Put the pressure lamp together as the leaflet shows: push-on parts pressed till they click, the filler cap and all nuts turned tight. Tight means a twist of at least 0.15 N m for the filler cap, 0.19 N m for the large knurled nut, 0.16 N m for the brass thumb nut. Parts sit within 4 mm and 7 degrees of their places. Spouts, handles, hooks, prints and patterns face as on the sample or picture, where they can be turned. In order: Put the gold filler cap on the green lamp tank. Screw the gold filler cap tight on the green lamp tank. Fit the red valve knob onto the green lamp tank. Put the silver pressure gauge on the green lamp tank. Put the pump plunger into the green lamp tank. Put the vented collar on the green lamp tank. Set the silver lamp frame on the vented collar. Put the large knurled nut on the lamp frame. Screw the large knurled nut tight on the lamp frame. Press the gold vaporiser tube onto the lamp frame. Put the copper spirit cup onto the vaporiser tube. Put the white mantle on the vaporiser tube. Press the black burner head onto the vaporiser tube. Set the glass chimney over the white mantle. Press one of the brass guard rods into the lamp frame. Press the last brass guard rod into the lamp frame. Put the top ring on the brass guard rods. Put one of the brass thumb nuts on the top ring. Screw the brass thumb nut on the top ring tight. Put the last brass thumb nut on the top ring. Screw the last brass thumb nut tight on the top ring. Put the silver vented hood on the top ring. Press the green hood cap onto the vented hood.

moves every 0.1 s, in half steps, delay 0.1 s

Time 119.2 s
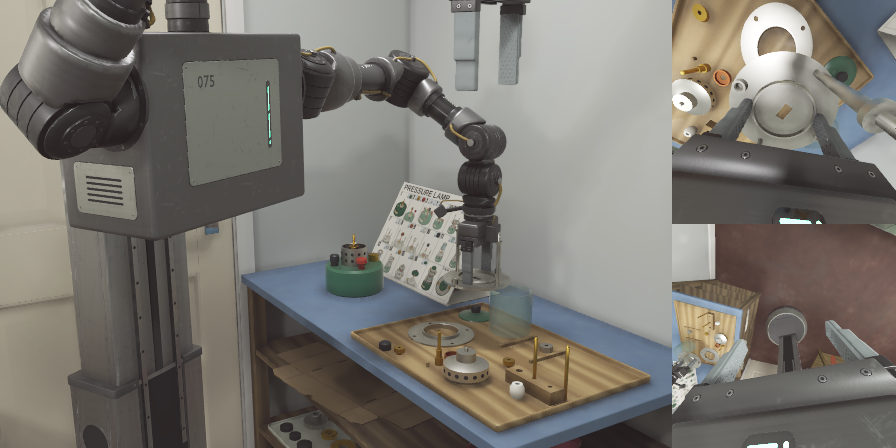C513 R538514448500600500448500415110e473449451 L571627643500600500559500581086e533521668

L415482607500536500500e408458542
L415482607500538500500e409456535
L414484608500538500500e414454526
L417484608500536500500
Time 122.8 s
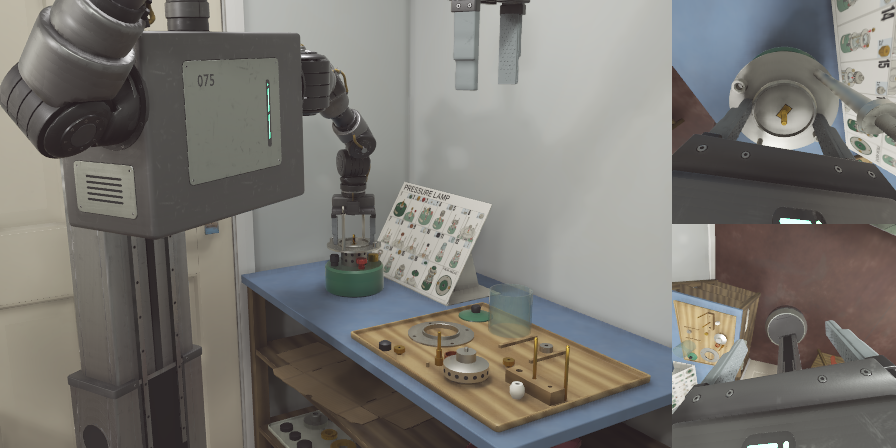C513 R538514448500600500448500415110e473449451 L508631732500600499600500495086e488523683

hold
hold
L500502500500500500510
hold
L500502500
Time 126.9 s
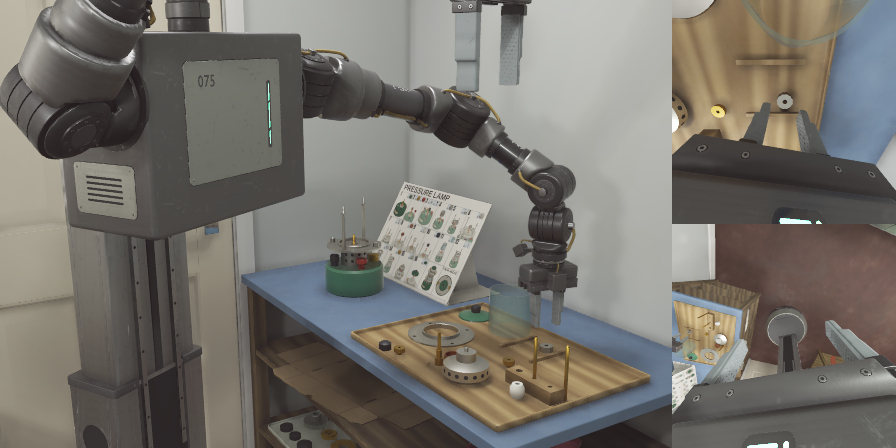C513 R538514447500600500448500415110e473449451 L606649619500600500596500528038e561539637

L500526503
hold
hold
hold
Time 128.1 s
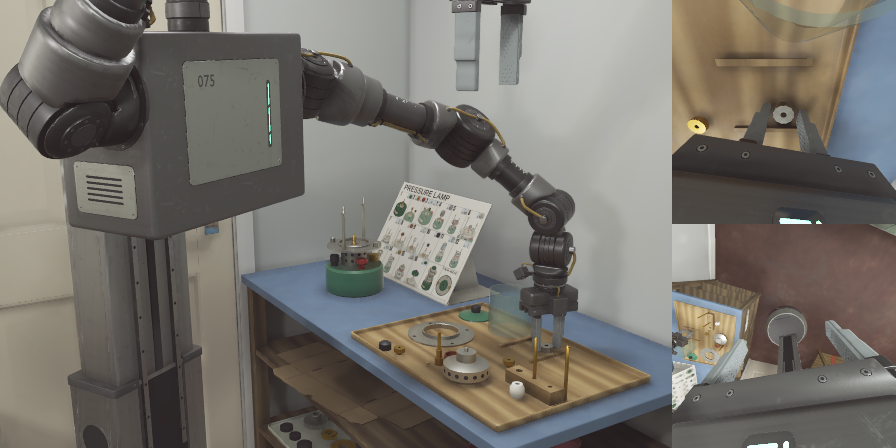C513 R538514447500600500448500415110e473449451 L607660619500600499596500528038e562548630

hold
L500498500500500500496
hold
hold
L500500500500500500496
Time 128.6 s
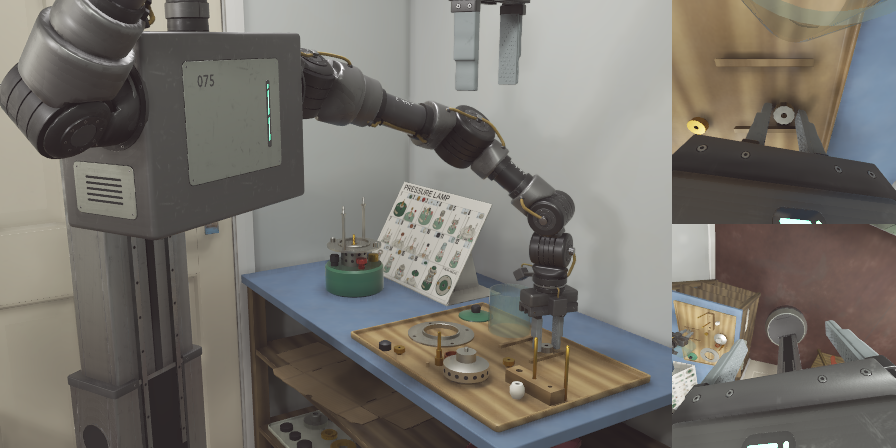C513 R538514448500600500448500415110e473449451 L607660619500600499596500527034e562549630

hold
L499500501500500500496
hold
L500498500500500500496
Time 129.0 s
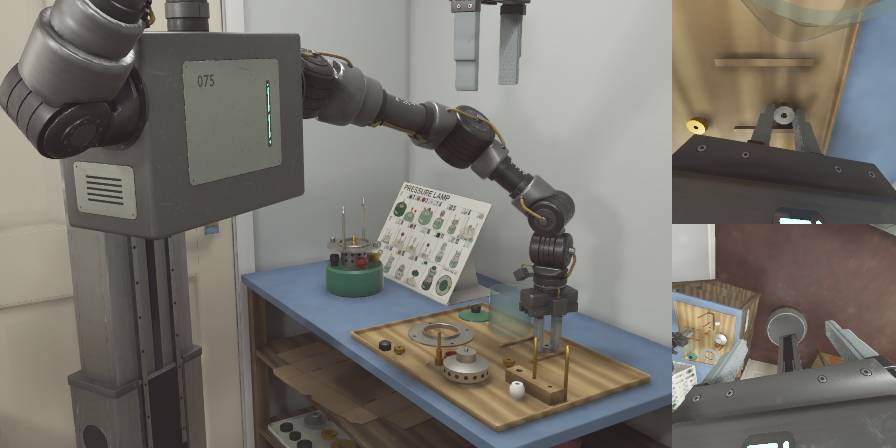C513 R538514447500600500448500415110e473449451 L607660619500600499596500527027e562549630

hold
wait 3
L500482500
L500460500
L500428500500498500500
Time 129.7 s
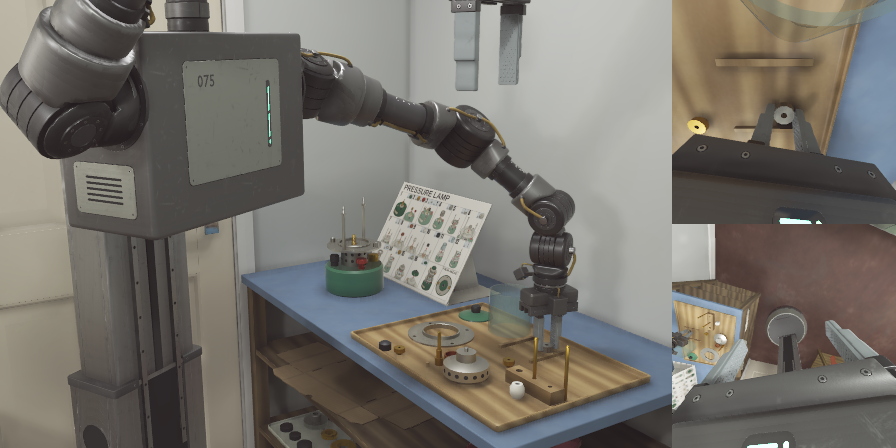C513 R538514447500600500448500415110e473449451 L607659619500600499596500527026e562548630

L496404502
L485392513501496501500
L471396530501496501500
L449420557500496500500
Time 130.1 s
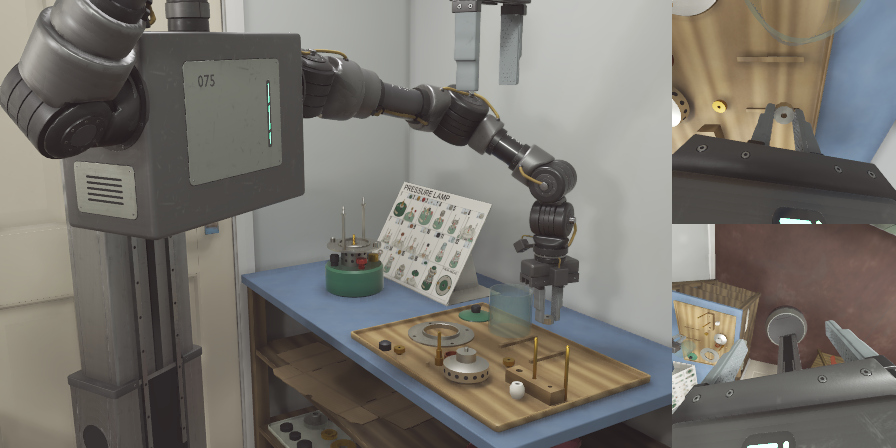C513 R538514447500600500448500415110e473449451 L606642620500600500596500529026e560537640

L430448580499496501500
L416468597499494501500
L412478601499494501500
L409482601500494500500
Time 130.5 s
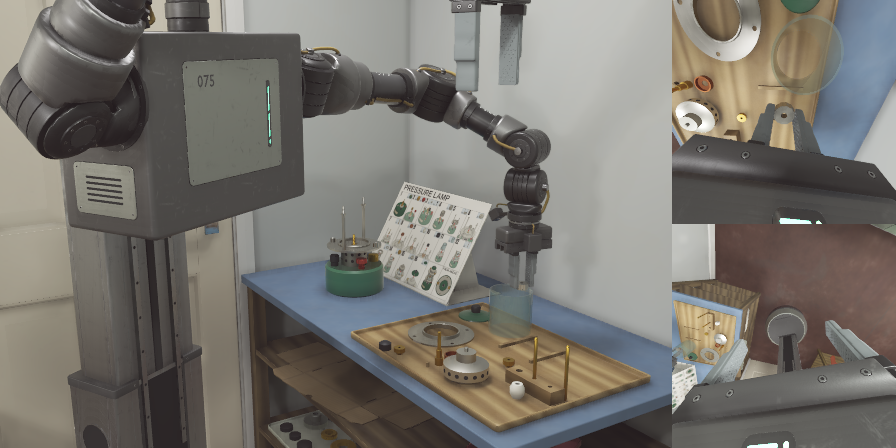C513 R538514447500600500448500415110e473449451 L593629634500600500595500532026e547527657

L411482597500496500500
L409480599500494500500e410462558
L412480599500494500500e407466552
L415480598500494500500e411468542
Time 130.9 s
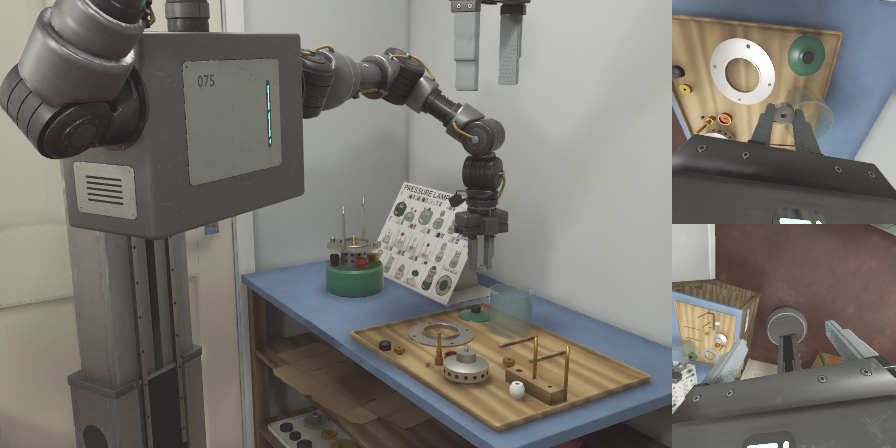C513 R538514447500600500448500415110e473449451 L573625658500600500593500537026e523517673

L412482601499494501500e416464533
L411482600500494500500e416464528
L411480600e419468522
L412480599501496501500e424468516
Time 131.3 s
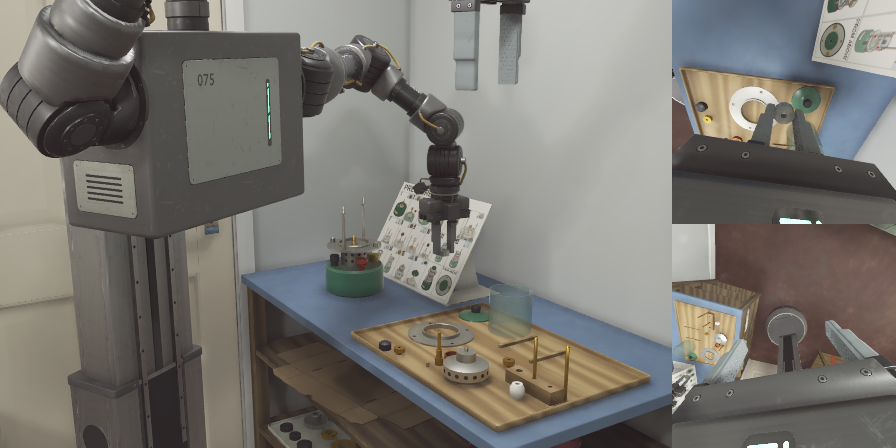C513 R538514448500600500448500415110e473449450 L557622676500600499592500540026e510511678

L411480600500494500500e428472512
L412480599500494500500e438474507
L414480600500494500500e442482506
L412480601500494500500
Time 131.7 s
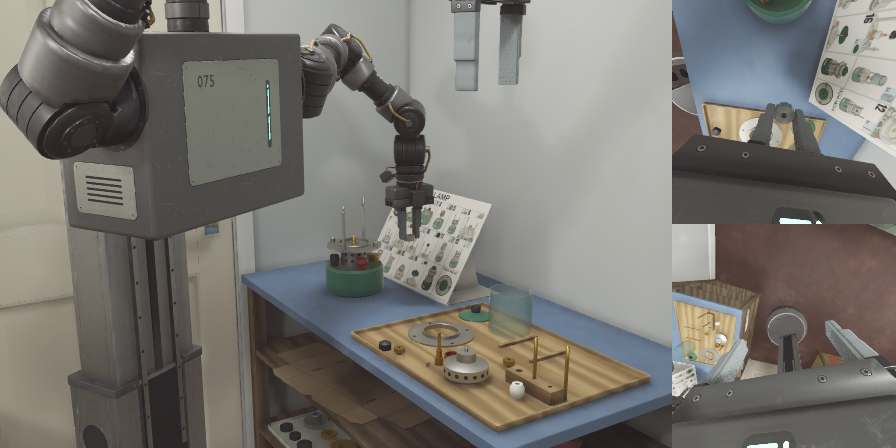C513 R538514448500600500448500415110e473449451 L537617699500600499590500543026e493505681

L414482600500494500500
L413480597501494501500
L416480594
L426484584503496500500
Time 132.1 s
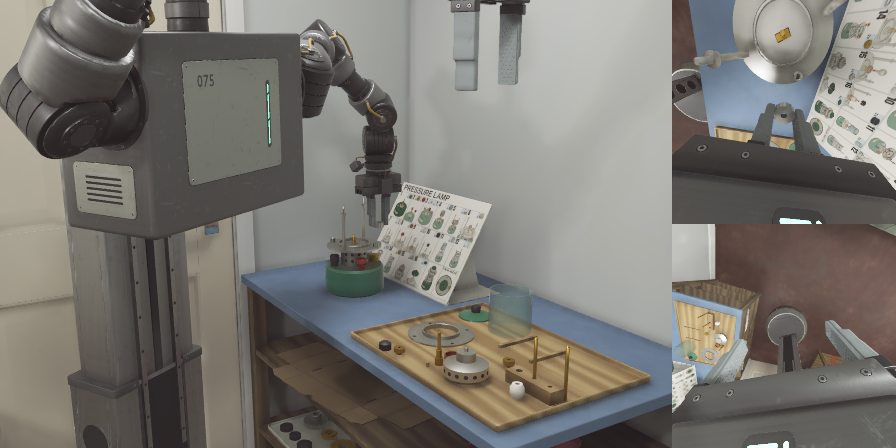C513 R538514448500600500448500415110e473449451 L521614717500600499588500547026e487503682

L442492567501496499500
L463508542
L482520522500498500500
L495516509
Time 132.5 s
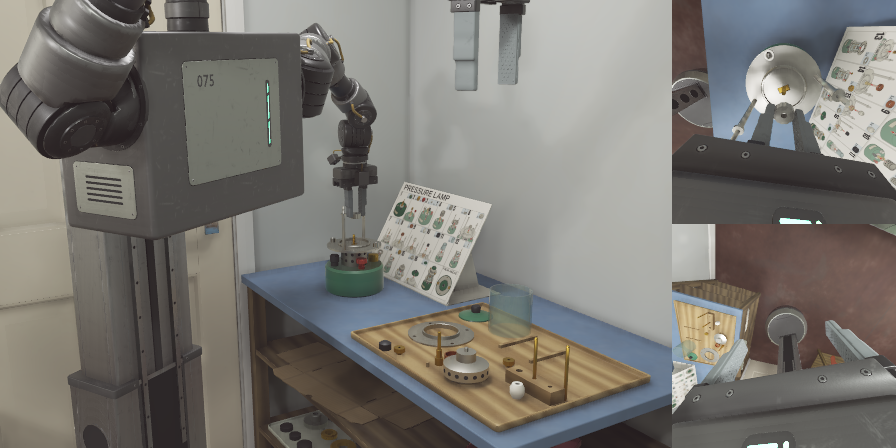C513 R538514448500600500448500415110e473449451 L508613731501600499587500549026e484506682

L499506501
hold
hold
hold
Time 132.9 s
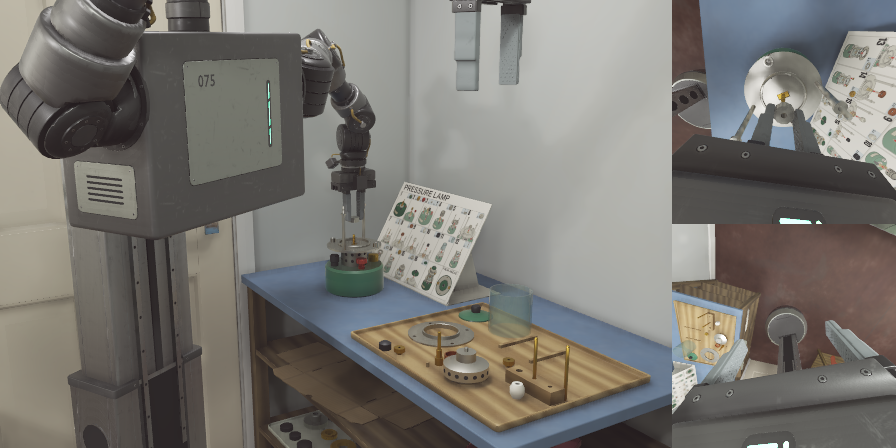C513 R538514448500600500448500415110e473449451 L508615732500600500587500549026e485508682

L499512499
L499526499
L499538499
L500540500
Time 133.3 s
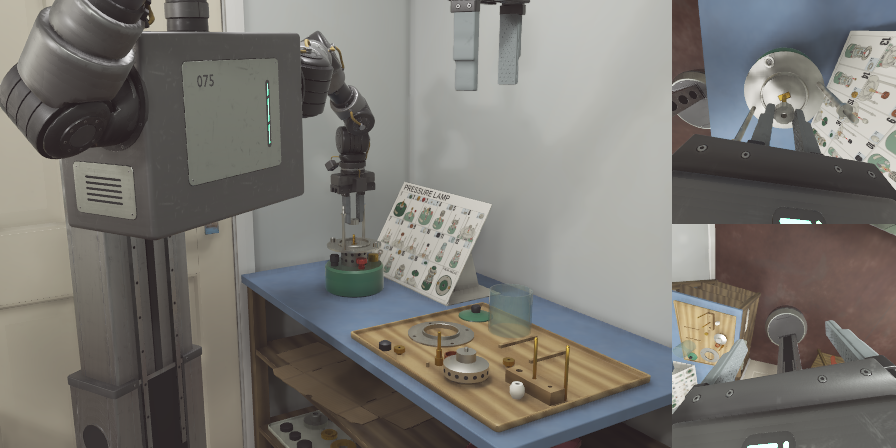C513 R538514447500600500448500415110e473449451 L507617731500600499587500549026e485510683

L500536500
L500528500
L499522499
L499520499
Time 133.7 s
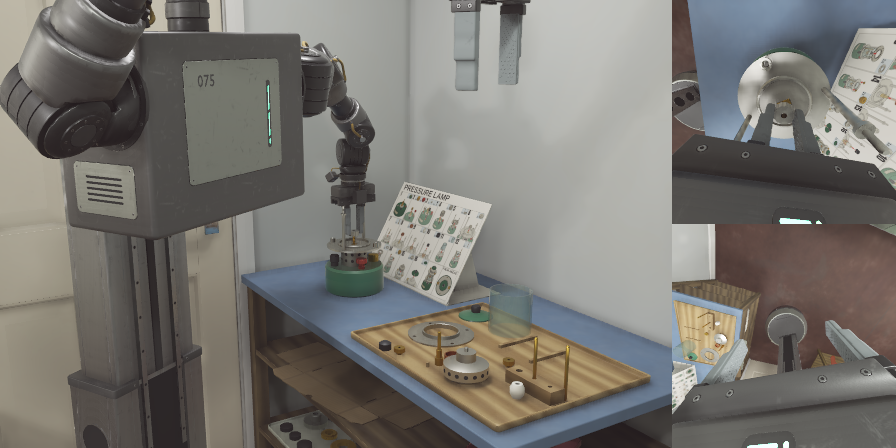C513 R538514448500600500448500415110e473449451 L507625732500600499587500549026e486517683

L500520500e497526497
L500520500e497528497
L499514499
hold
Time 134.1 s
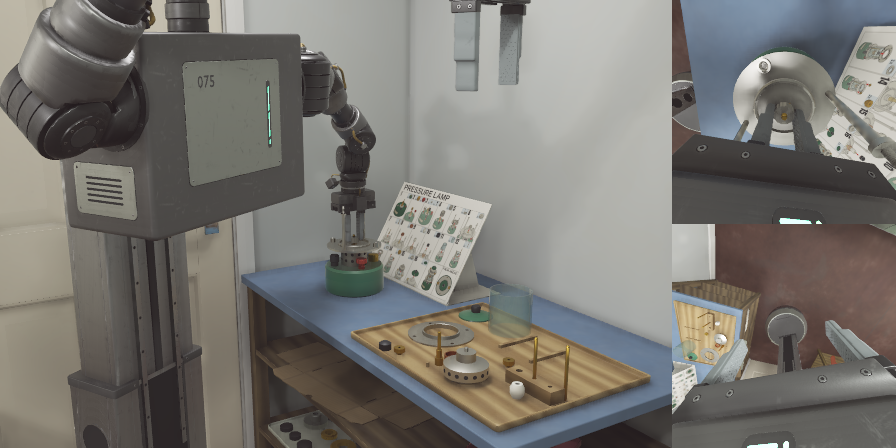C513 R538514447500600500448500415110e473449451 L508629731501600500587500549026e486522683

hold
hold
L497504500500542500500e494508500
L497504500500586500500e496510502
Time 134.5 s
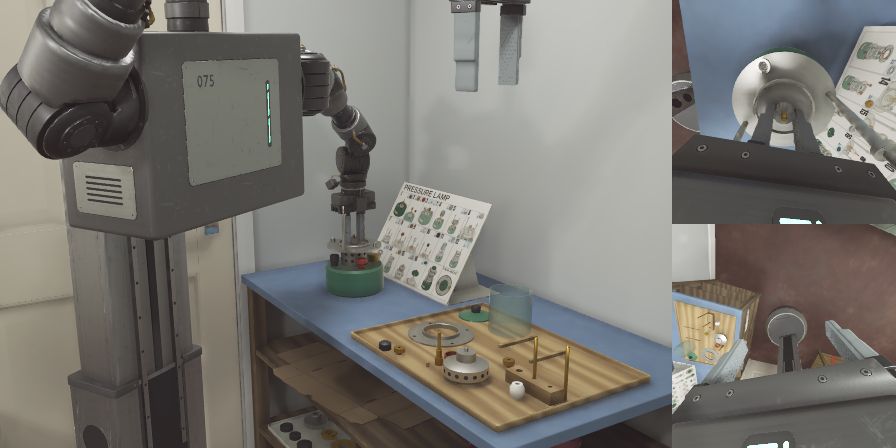C513 R538514447500600500448500415110e473449451 L508629731501600500587500549026e486522683

L497504500500608500500e493514499
L497504500500610500500e493516499
L497504500500610500500e493514499
L497504500500610500500e497508500
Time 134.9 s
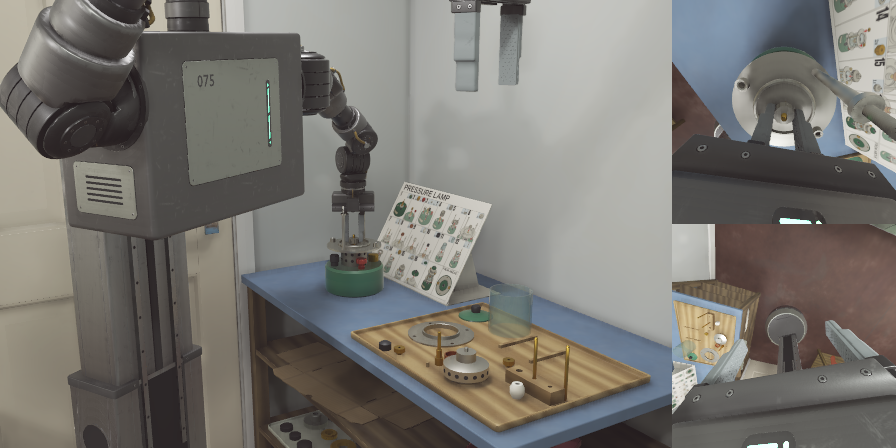C513 R538514447500600500448500415110e473449450 L508629731500600499599500485026e485524683

L497504500500610500500e500502500
L497504500500610500500e499502499
L497504500500610500500e497502497
L497504500500602500500e499500499
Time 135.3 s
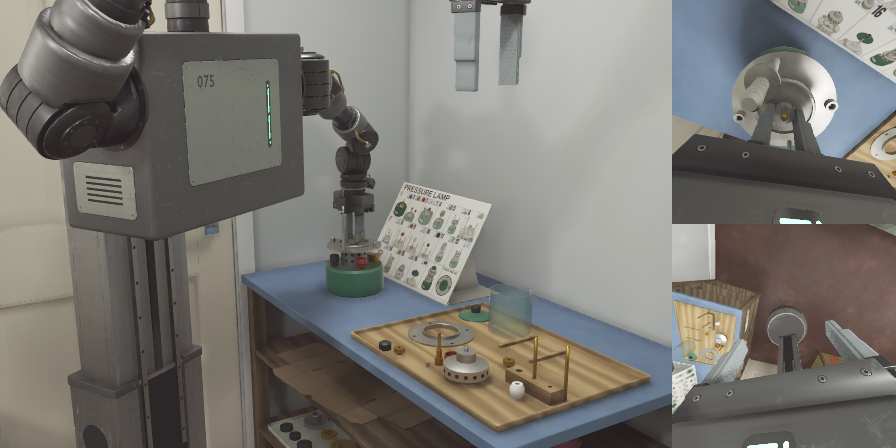C513 R538514447500600500448500415110e473449451 L507629731500600500561500420026e485525683

L497504500500568500500
hold
hold
hold
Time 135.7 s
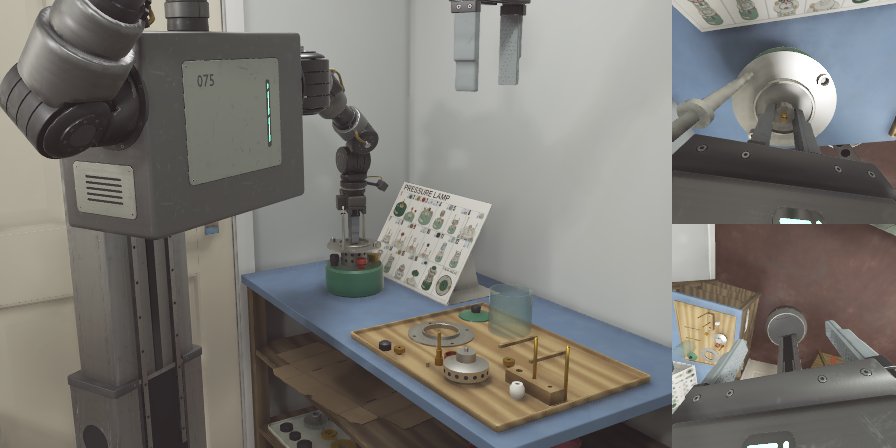C513 R538514447500600500448500415110e473449450 L507629731500600500516500401026e486524683

L497502500
L497500500500494500510
L497498500500458500509
L500498500500418500500
L500498500501398499500
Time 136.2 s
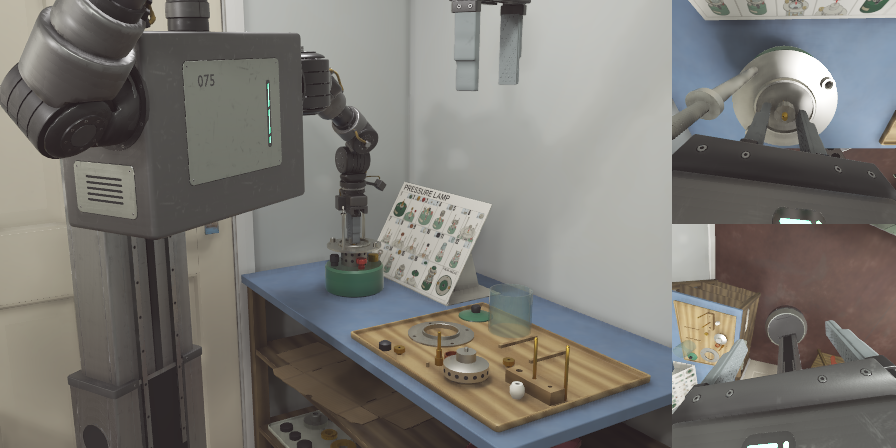C513 R538514448500600500448500415110e473449450 L507629732500600500535500406035e485525683

L499500499500394500500
L499500499500394500500
L501500499500394500500e494534497
L500500500500394500500
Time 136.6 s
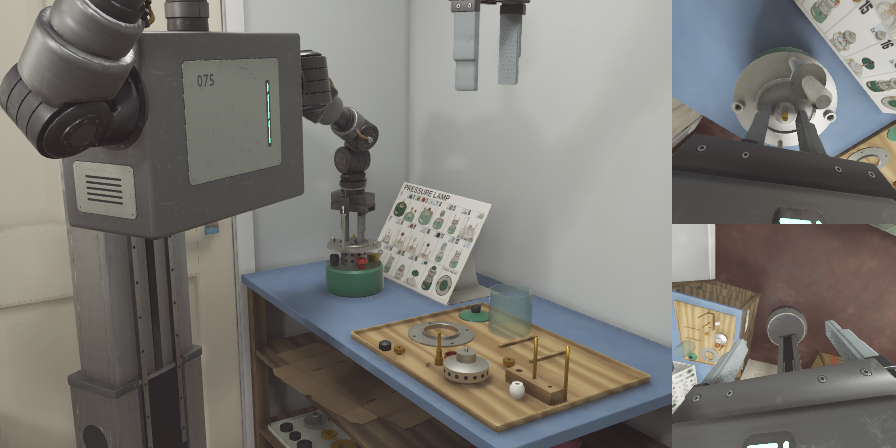C513 R538514448500600500448500415110e473449450 L507629731500600500590500456035e483530682

L500500500500394500500
L500498500500392500500
L500500500500400500496
L499500499499434501500
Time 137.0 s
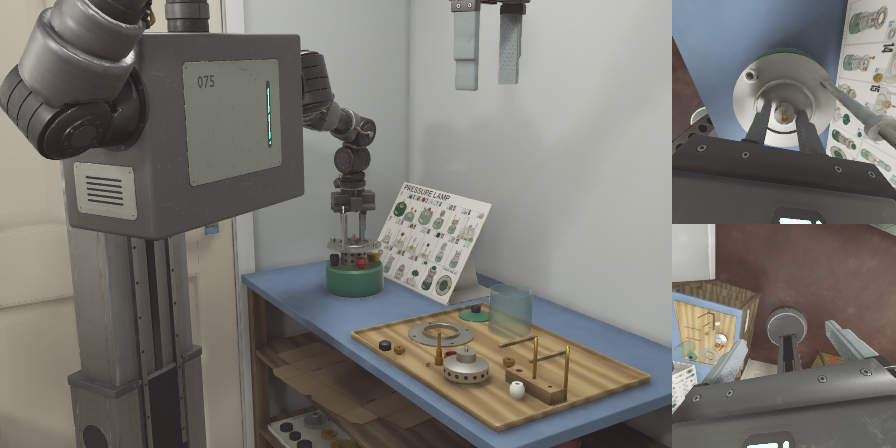C513 R538514448500600500448500415110e473449451 L507629732500600500596500529035e482536682

L501500499499478501500
L500498500500536500496
L500500500501582499500
L499500499500604500496
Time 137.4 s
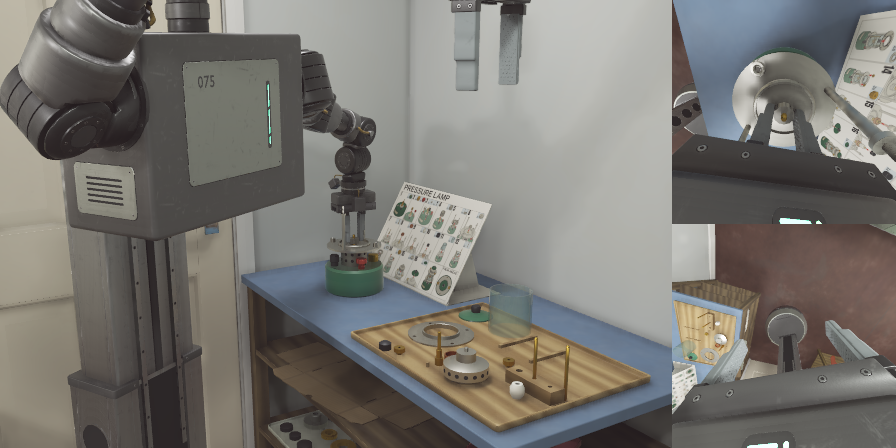C513 R538514448500600500448500415110e473449451 L507629732500600500595500532028e483537681

L499500499500610500500
L500500500500608500500
L500500500500608500500e503478503
L499500501500608500500
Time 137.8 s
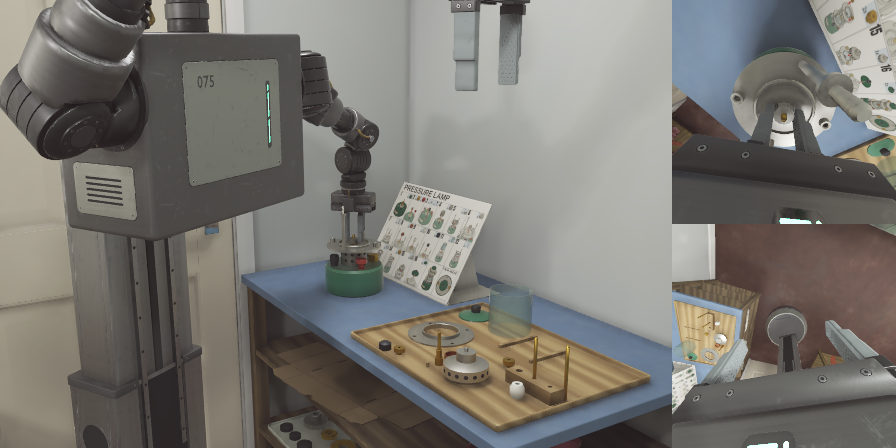C513 R538514447500600500448500415110e473449451 L507629731500600500590500457027e483532682

L499500501500610500500
L497500500500608500500
L497500500500602500500
L497500500500566500500
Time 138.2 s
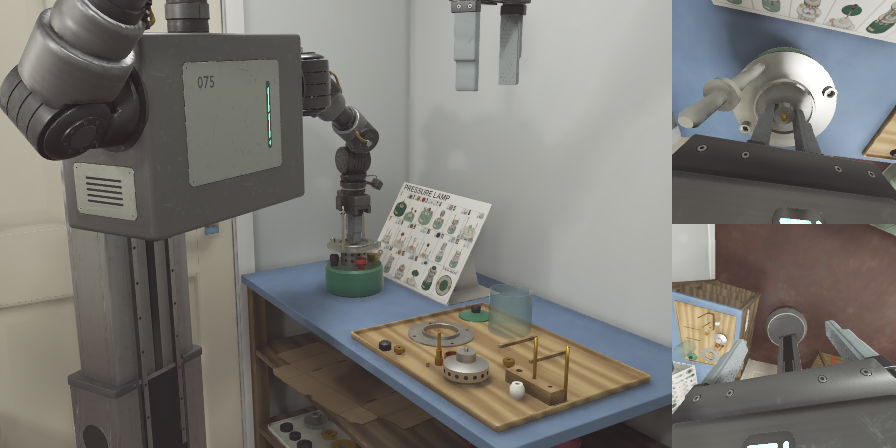C513 R538514447500600500448500415110e473449451 L507629731500600500535500406027e484526683

hold
hold
hold
L499500501500458500510
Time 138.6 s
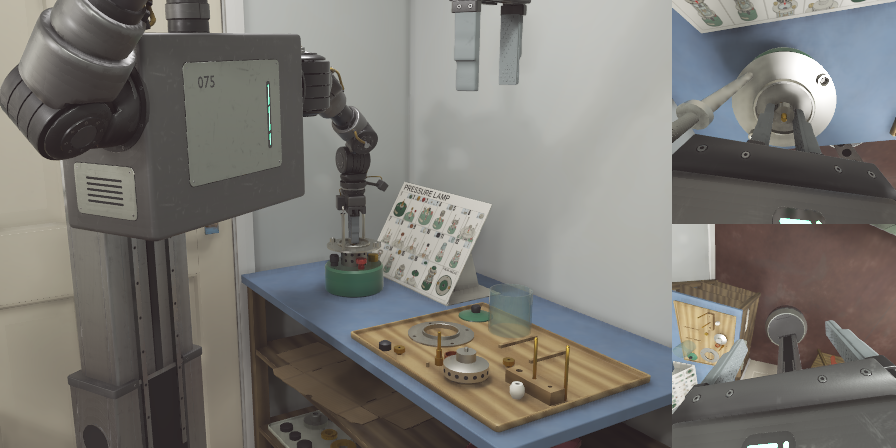C513 R538514447500600500448500415110e473449451 L507629731500600500516500401027e485524683

L499500501500414500509
L500500500500392500500e487536496
L499500499500392500500
L499500499500392500500
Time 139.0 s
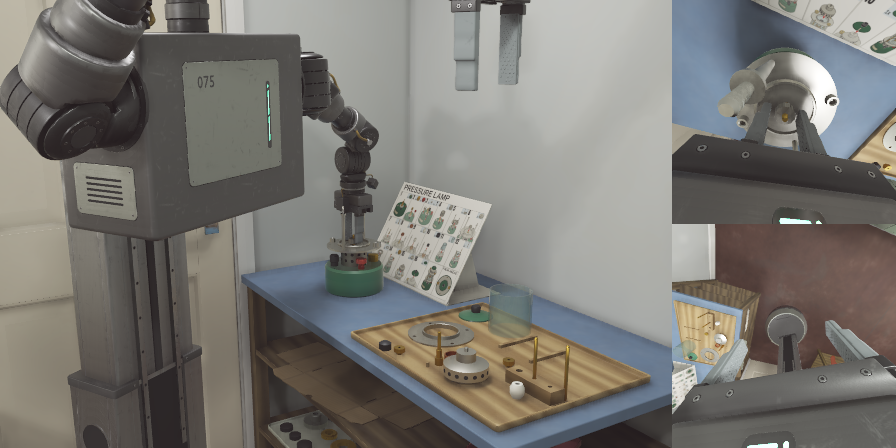C513 R538514448500600500448500415110e473449451 L507629732500600500566500425036e483528683

L500500500500392500500
L501500499500392500500
L500500497499394501500
L500500500499394501500
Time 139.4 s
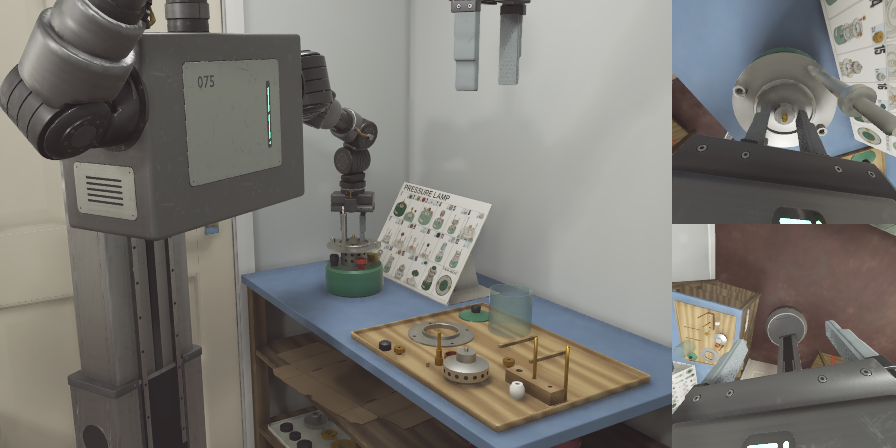C513 R538514448500600500448500415110e473449451 L507629731500600500600500501036e482535682

L500500500500398500496
L500500500500432500500
L499498499500478500500
L500498500500536500496
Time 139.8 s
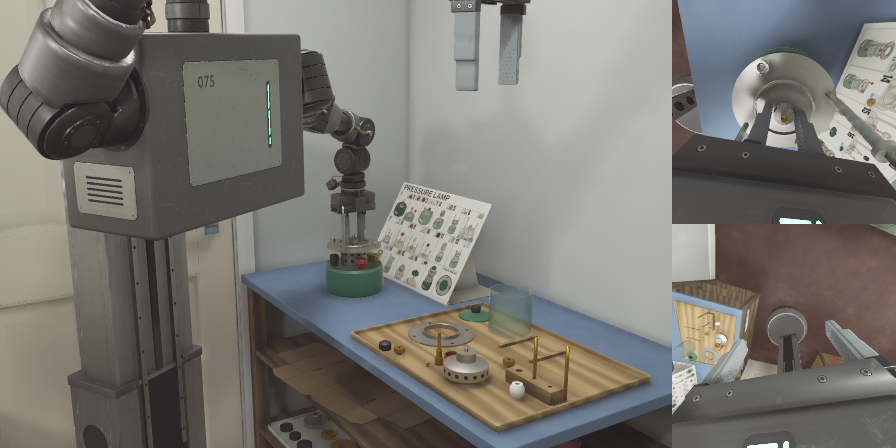C513 R538514448500600500448500415110e473449451 L507630732500600499588500548032e482538681

L500500500500580500500
L500500500500604500496
L500500500500608500500
L499500499500610500496e500478503
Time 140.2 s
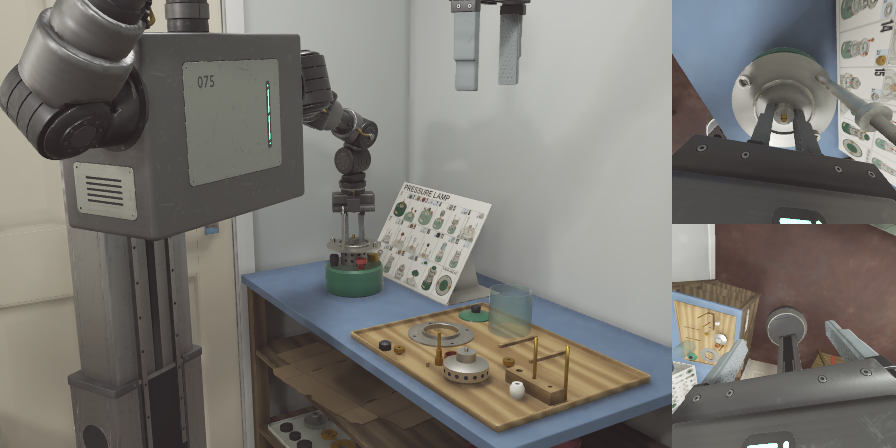C513 R538514447500600500448500415110e473449451 L507629732500600499600500494027e483535682

L499500499500610500500
L499500499500608500500
L499500499501608499500
L497500500501608499500
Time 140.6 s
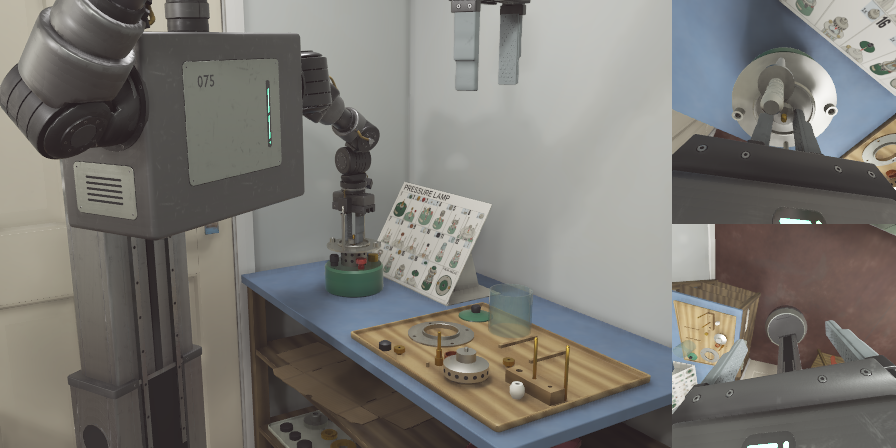C513 R538514448500600500448500415110e473449451 L508630732500600500567500426027e483530682

L497500500500600500500
L497500500500564500500
L497500500500526500500
hold
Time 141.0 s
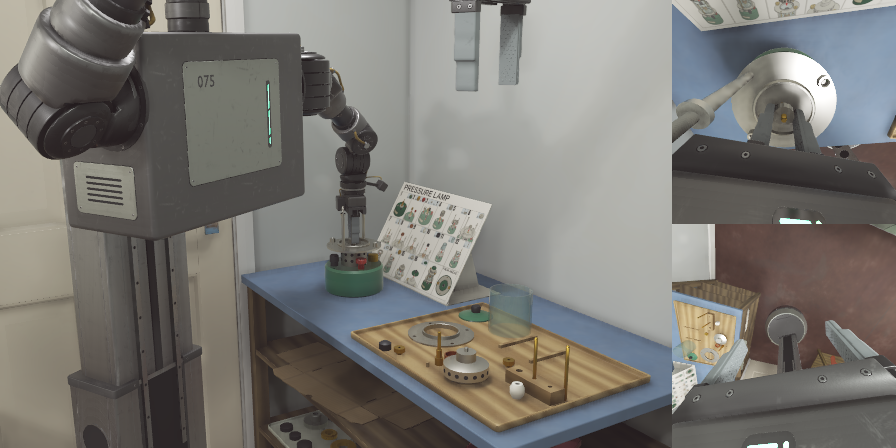C513 R538514447500600500448500415110e473449451 L508630731500600500516500401027e485524683

hold
L499500501500456500510
L499500501500414500509e489528497
L499500501500394500500
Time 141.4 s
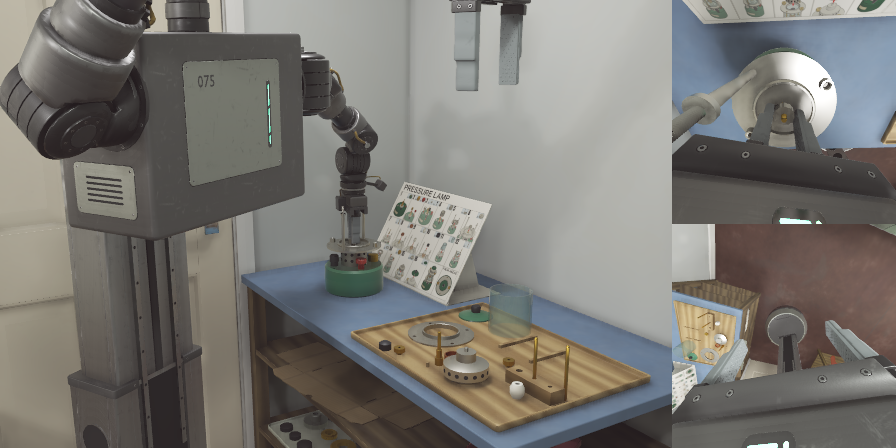C513 R538514447500600500448500415110e473449451 L507630732500600500534500406035e485525683

L499500499500392500500
L501498499499392501500
L501498499499392501500
L501500499500394500500
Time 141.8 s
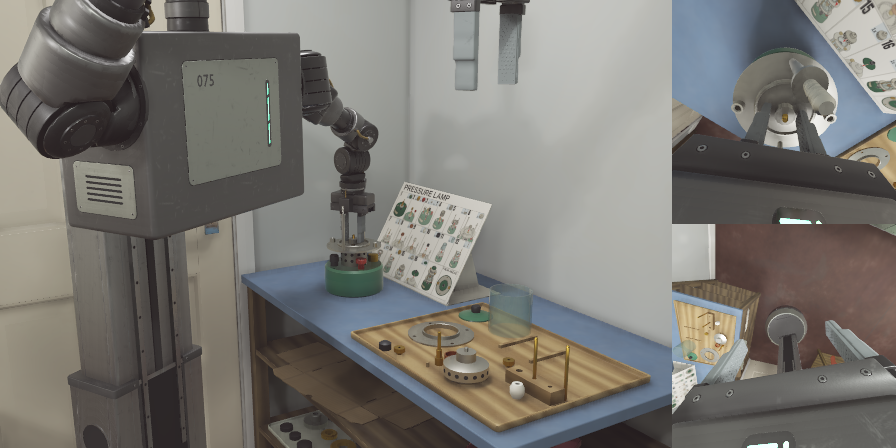C513 R538514448500600500448500415110e473449451 L507629732500600500590500456036e483531682

L499500499500394500500
L497500500500392500500
L500500500500400500496
L500500500500434500500
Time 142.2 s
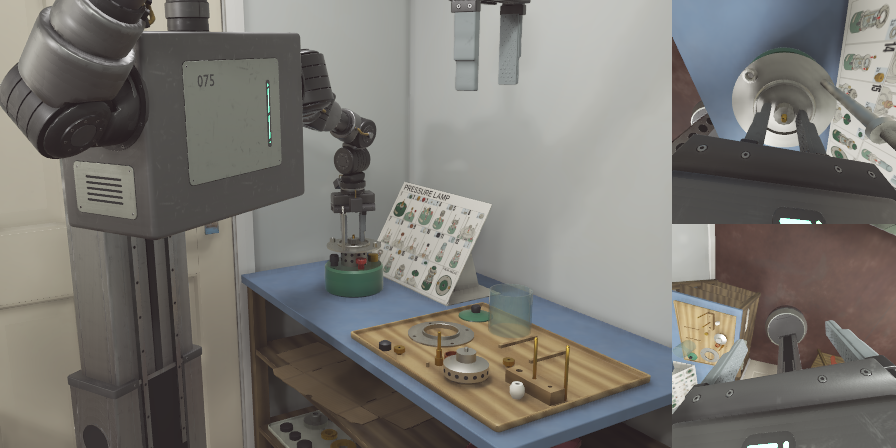C513 R538514448500600500448500415110e473449450 L507630732500600500596500529036e482536681

L500498500500478500500
L500498500500536500496
L500500500500582500500e504492501
L500500500500604500496
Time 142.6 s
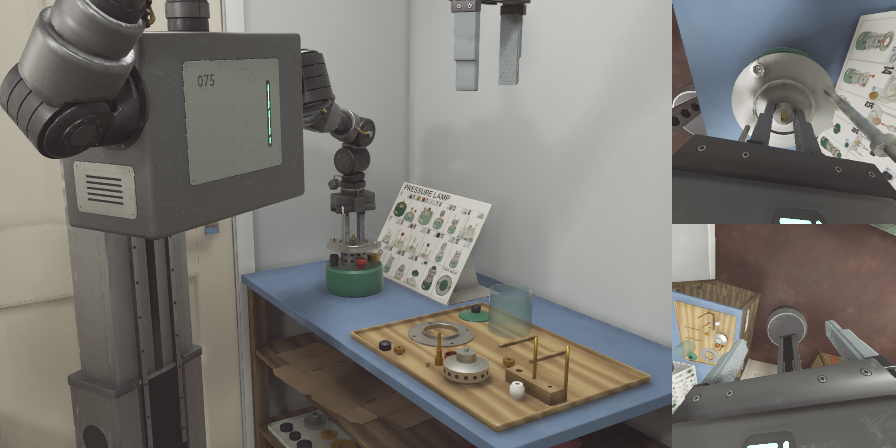C513 R538514448500600500448500415110e473449450 L507629732500600500595500531028e482537681

L500500500500608500500
L500500500500610500496
L499500499500608500500
L499500499500608500500
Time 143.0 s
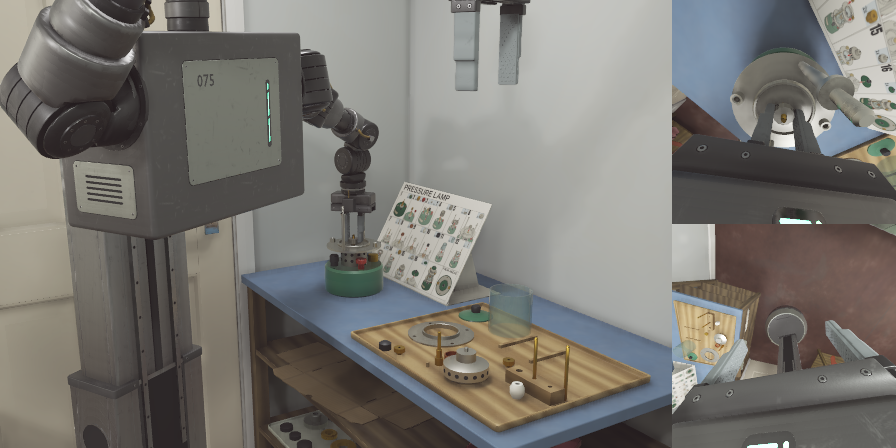C513 R538514447500600500448500415110e473449450 L507630732500600499590500457027e483533682

L499500499500608500500
L499500499500608500500
L497500500500600500500
L497500500500564500500
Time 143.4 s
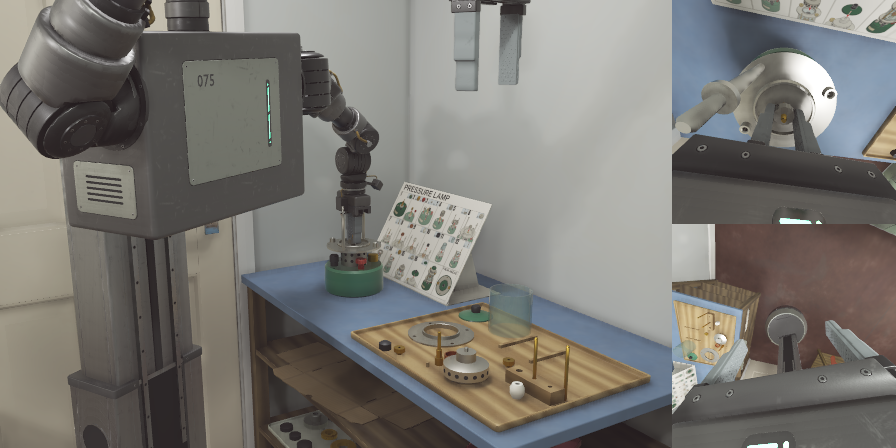C513 R538514447500600500448500415110e473449450 L508630731500600500535500406027e484526683

L497500500500526500500
hold
hold
L499500501500456500510
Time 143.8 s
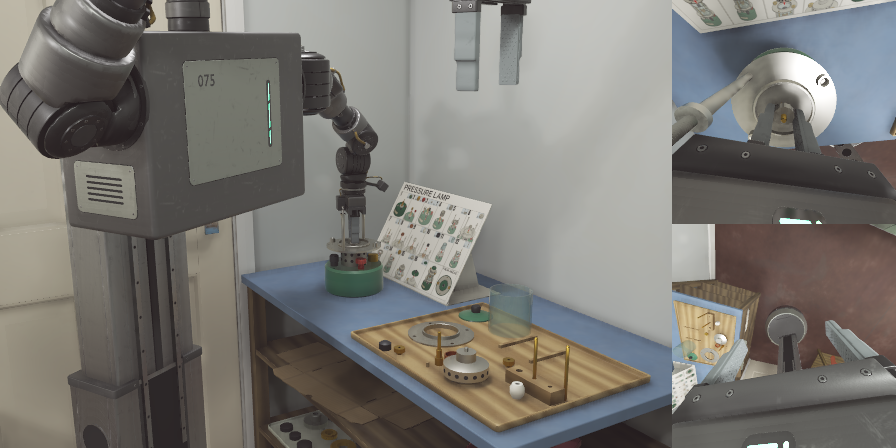C513 R538514447500600500448500415110e473449450 L508630731500600500515500401027e485524683

L499500501500414500509e487530496
L499500501500392500500
L499500499500392500500
L500500500500392500500
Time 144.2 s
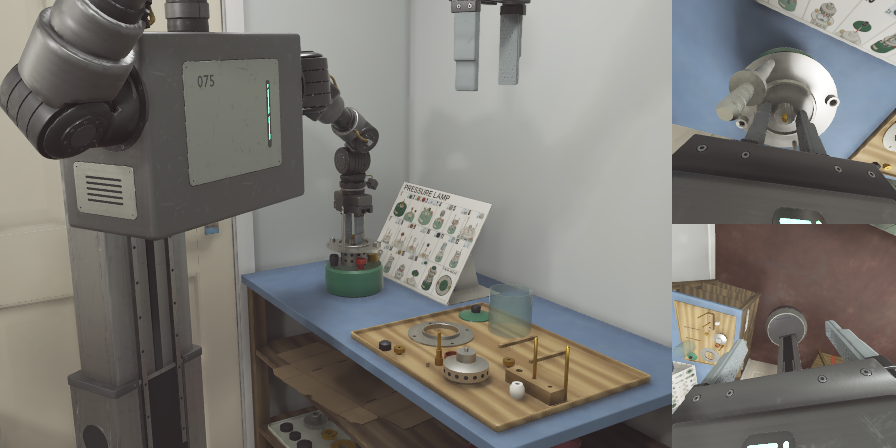C513 R538514448500600500448500415110e473449451 L507630732500600500566500425036e484528683

L501500499500392500500
L501500499500392500500
L499498499500392500500
L500498500499394501500
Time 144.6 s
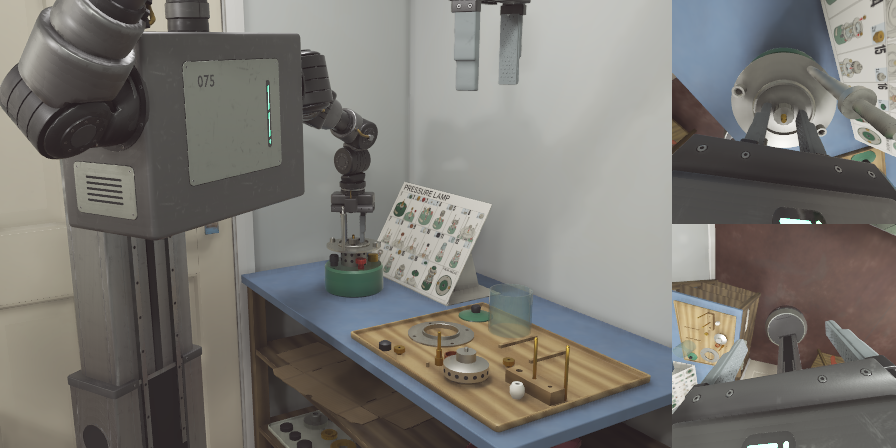C513 R538514448500600500448500415110e473449451 L507630731500600500600500492036e482534682

L500500500499400501496
L500500500500434500500
L499500499500478500500
L499500499500536500496
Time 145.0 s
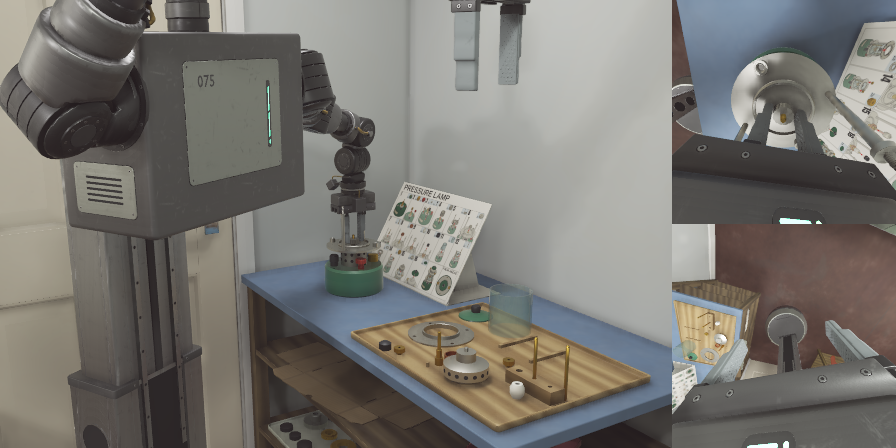C513 R538514448500600500448500415110e473449451 L507630731500600499588500547032e482538681

L500500500500580500500
L500498500500604500496e501484501
L500498500500608500500
L500498500501610499500
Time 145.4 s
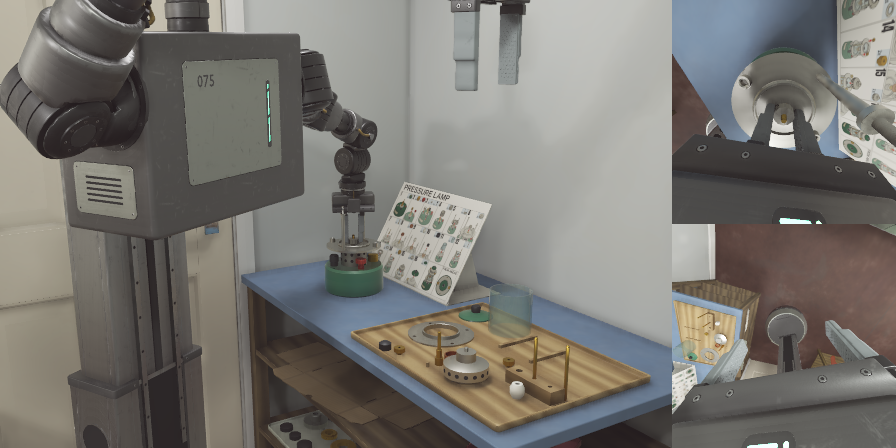C513 R538514448500600500448500415110e473449451 L507630732500600499600500495027e483535682

L500498500501610499506
L500498500500608500500
L500498500500608500500
L500498500500608500500
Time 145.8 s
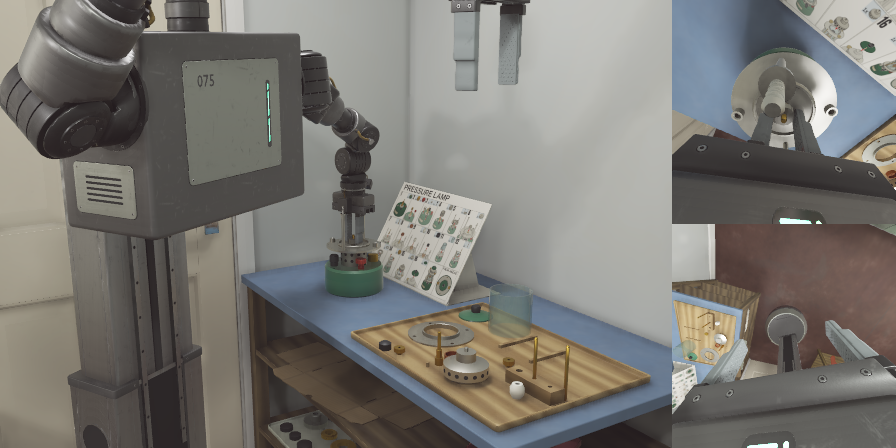C513 R538514447500600500448500415110e473449451 L507630731500600500568500426027e484530682

L499498499500602500500
L497498500500566500500
L497498500500526500500
hold
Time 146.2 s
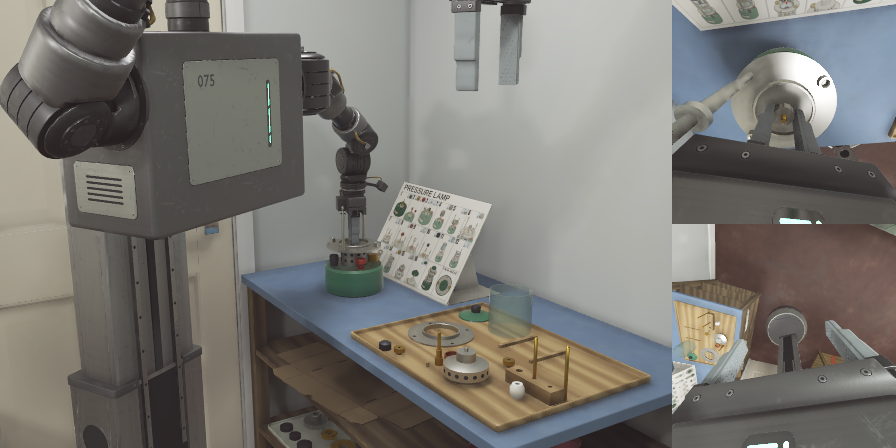C513 R538514448500600500448500415110e473449450 L507630731500600500516500401027e485524683

hold
L499498501500456500510
L499498501500414500509e489530497
L499498501500392500500
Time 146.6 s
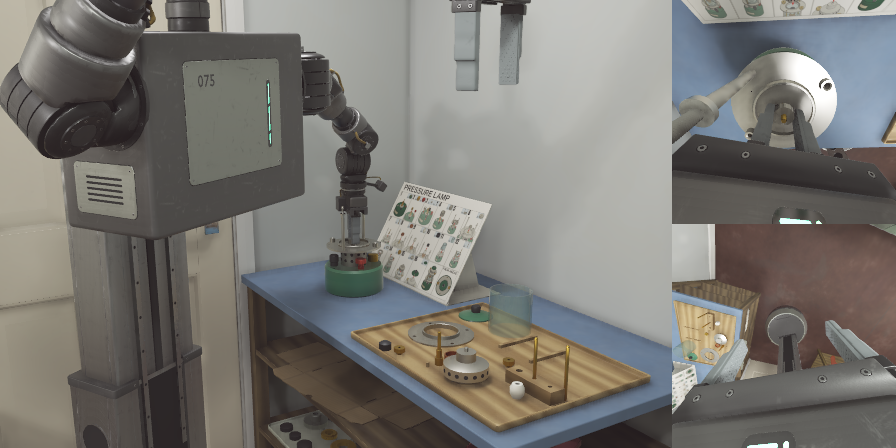C513 R538514448500600500448500415110e473449450 L507630732500600500533500406031e485525683

L499500499500392500500
L501500499500392500500
L501500499500394500500
L499498499500392500500
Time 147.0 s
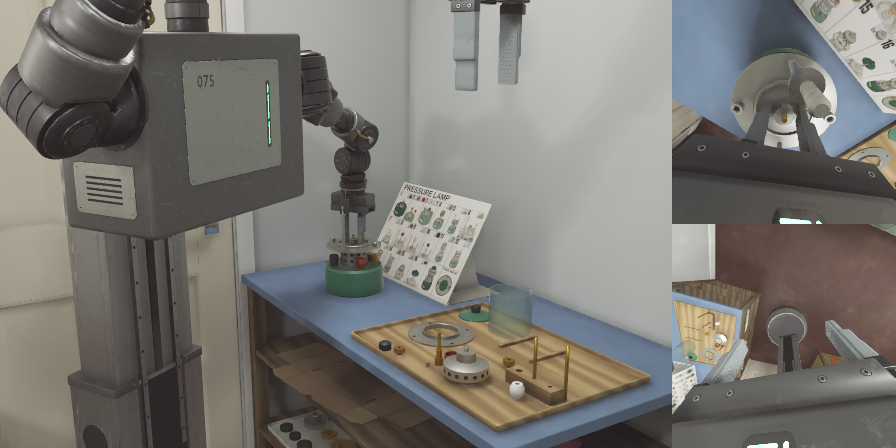C513 R538514448500600500448500415110e473449451 L507630732500600500589500455036e483531682

L499498499500392500500
L500500500500394500500
L500500500499400501496
L500500500499434501500
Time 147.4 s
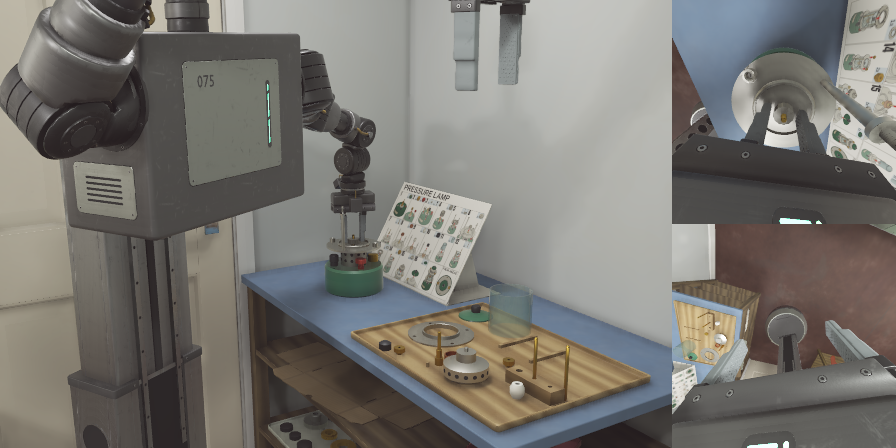C513 R538514448500600500448500415110e473449451 L507630732500600500596500529036e482536681

L501498499500478500500
L500500500500536500496
L499500499500580500500
L500498500500604500496
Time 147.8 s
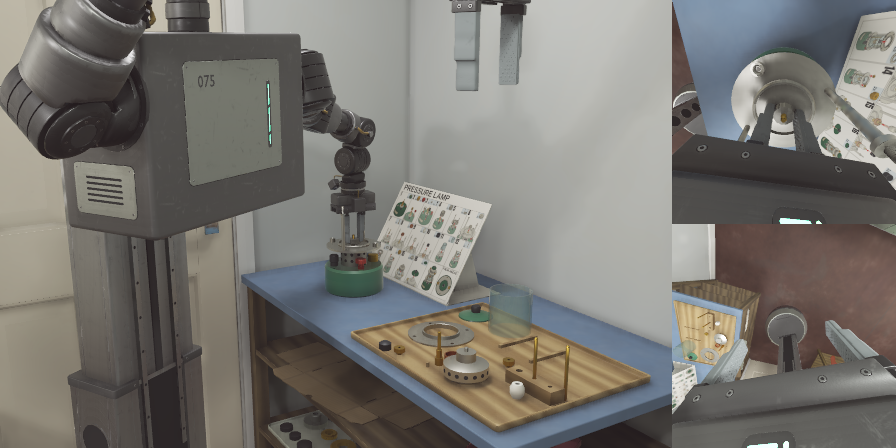C513 R538514447500600500448500415110e473449451 L507630732500600499595500532028e483537681

L500498500500608500500
L500498500500610500496e500478503
L500498500501610499500
L500500500501608499500
